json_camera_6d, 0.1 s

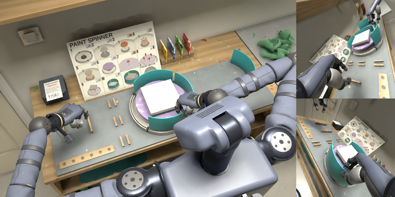R 146 64 1228, -8 58 81, -74 -58 34, 0, tips 17 43 122, 22 57 124, 4 54 121, -10 40 66, -21 39 60. L -263 92 1180, 16 39 91, -51 82 -26, 10, tips 15 -30 124, 15 -66 126, 6 -44 74, -10 -40 66, -21 -39 60. Base. Camera 1199, -3 -58 -82
{"right": {"position": [0.146, 0.064, 1.228], "rotation": [-0.666, 0.574, -0.477, -0.742, -0.576, 0.343], "gripper": 0.000, "thumb": [0.017, 0.043, 0.122], "index": [0.022, 0.057, 0.124], "middle": [0.004, 0.054, 0.121], "ring": [-0.010, 0.040, 0.066], "little": [-0.021, 0.039, 0.060]}, "left": {"position": [-0.263, 0.092, 1.180], "rotation": [0.842, 0.426, -0.331, -0.515, 0.818, -0.257], "gripper": 0.010, "thumb": [0.015, -0.030, 0.124], "index": [0.015, -0.066, 0.126], "middle": [0.006, -0.044, 0.074], "ring": [-0.010, -0.040, 0.066], "little": [-0.021, -0.039, 0.060]}, "base": [0.000, 0.000, 0.000]}

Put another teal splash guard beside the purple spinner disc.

{"right": {"position": [0.146, 0.067, 1.231], "rotation": [-0.668, 0.574, -0.474, -0.740, -0.577, 0.345], "gripper": 0.000, "thumb": [0.018, 0.058, 0.116], "index": [0.021, 0.049, 0.121], "middle": [0.004, 0.048, 0.118], "ring": [-0.010, 0.040, 0.066], "little": [-0.021, 0.039, 0.060]}, "left": {"position": [-0.263, 0.092, 1.180], "rotation": [0.842, 0.426, -0.331, -0.515, 0.818, -0.257], "gripper": 0.011, "thumb": [0.015, -0.030, 0.124], "index": [0.015, -0.066, 0.126], "middle": [0.006, -0.044, 0.074], "ring": [-0.010, -0.040, 0.066], "little": [-0.021, -0.039, 0.060]}, "base": [0.000, 0.000, 0.000]}
